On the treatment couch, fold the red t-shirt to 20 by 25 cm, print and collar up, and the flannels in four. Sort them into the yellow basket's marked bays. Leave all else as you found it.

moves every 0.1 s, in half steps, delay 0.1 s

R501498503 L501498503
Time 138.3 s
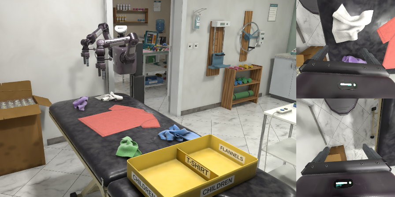C518 R353627907500600500541500409110e389540983 L404635812500600500541500409110e471555848

B497502501
B490506502
B481512504
B472518506
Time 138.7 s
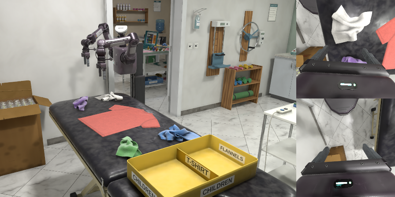C518 R355627906501600500542500409110e391540982 L407635812501600500542500409110e473555848

B463523508
B456527509
B451530510
B447532511
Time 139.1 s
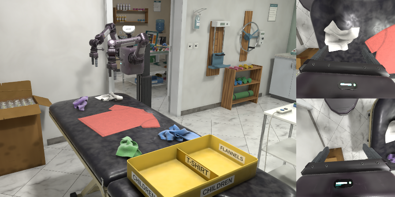C518 R378626901500600500544500410110e408539979 L432635808500600500544500410110e494555846

B445533511
R500500504 B445534511
B447533511
B449531511
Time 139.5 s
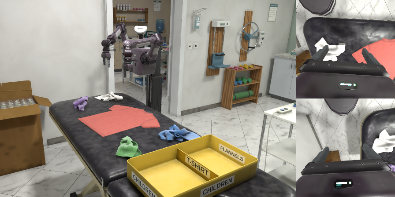C518 R408626896500600500547500412110e435540974 L465635804500600500547500412110e525555844

B454528510
B460525508
B468520507
B476515505
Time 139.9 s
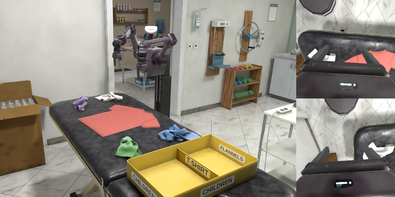C518 R433626892500600500550500413110e459540971 L493635802500600500549500413110e553555843

B485509503
B494504501
hold
hold
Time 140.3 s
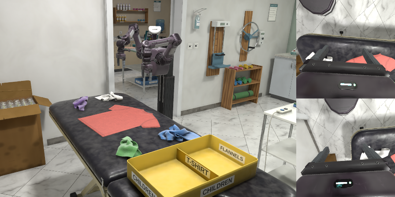C518 R440626891500600500550500414110e467540969 L500635801500600500550500414110e562555843

hold
hold
hold
hold
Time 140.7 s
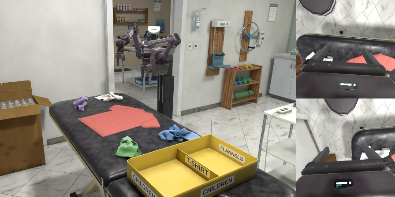C518 R439627891500600500550500414110e467540970 L500635801500600500550500413110e562555843

hold
hold
R501496503 L501496503
R503488503e500490496 L503486503e496490498
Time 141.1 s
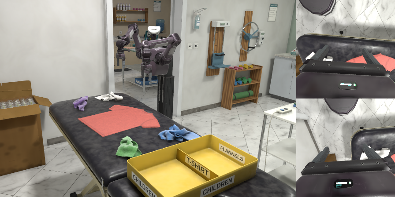C518 R439627891500600500550500414110e467540970 L500635801500600500550500413110e563555843

R503476503e498478495 L503474503e496476498
R500464504e498466495 L501464503e494466498
R500456504e500462496 L500456504e494460499
R501446503e502460496 L500446504e493456501
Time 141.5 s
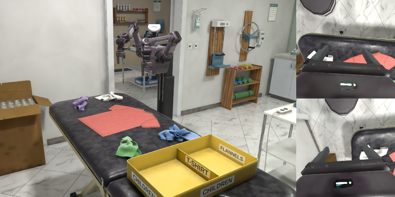C518 R440620891500600500550500414110e467535970 L500629801500600500550500413110e563551844

R501450503e500460496 L501450503e493456501
R501456503e501460494 L501454503e494458499
R501460503e499462493 L501458503e494460498
R501462503e498462495 L501460503e495462496
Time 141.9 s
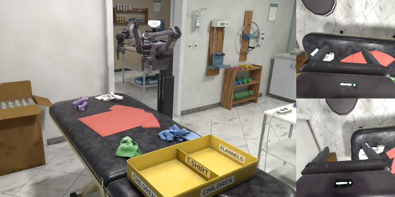C518 R440610891500600500550500414110e468526970 L500618801500600500550500414110e562541844

R500460504e498462495 L501460503e494460498
R500458504e498462495 L500458504e494460498
R501458503e498462495 L500458504e494460498
R503460503e498462495 L501458503e494460498
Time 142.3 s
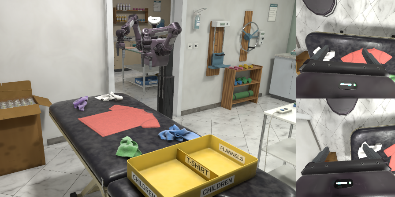C518 R440601891500600500550500414110e468517970 L500609801500600500550500413110e562532844

R501460503e498462495 L501460503e494460498
R501458503e498462495 L501458503e494460498
R500460504e498462495 L503458503e494460498
R500460504e498462495 L502458505e494460498
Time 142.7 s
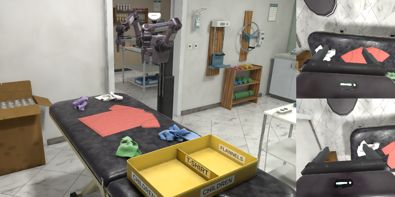C518 R440592890500600500550500414110e468508970 L500600801500600500550500413110e562523844

R500460504e499462493 L500460504e494460498
R503464503e497462492 L500464504e495462496
R503472503e493466491 L501472503e497466492
R501484503e495480491 L501484503e496480494
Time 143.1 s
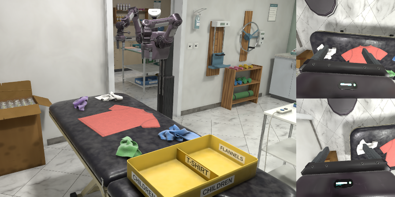C518 R440584891500600500550500414110e468499970 L500592801500600500550500413110e563514844

hold
hold
hold
hold
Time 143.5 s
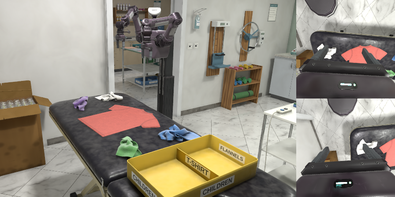C518 R440583890500600500550500414110e467496969 L500592801500600500550500413110e563512843

hold
L503496503
B501504500
B502508500
B503513500
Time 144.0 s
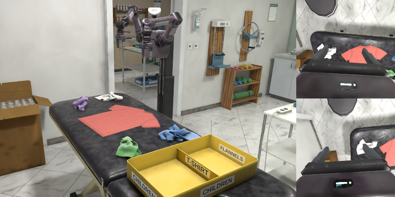C518 R440583890500600500550500414110e468496969 L500591801500600500550500413110e563512843

B504517500
B505522500
B506526500
B507529500
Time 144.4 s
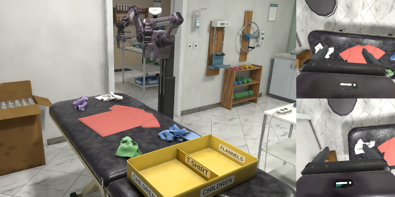C518 R442583883500600500550500414110e470496962 L502591793500600500550500413110e565512836

B508532500
B508536500
B509540500
B510543501
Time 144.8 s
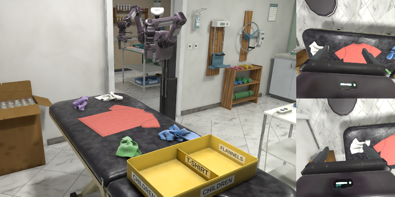C518 R446583869500600500550500414110e474496948 L506591780500600500550500413110e569512822

B511546501
B511549500
B512551500
B513553500
